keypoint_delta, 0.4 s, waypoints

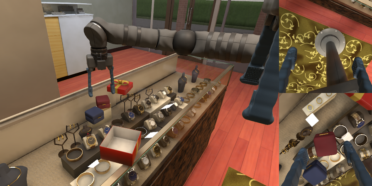R -151 352 669, 0 100 0, 93 0 36, 81. L 194 124 250, 0 100 0, 44 0 90, 124. Camera 426, 2 47 88, 100 -4 0

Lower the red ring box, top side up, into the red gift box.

R500555500 L500500500
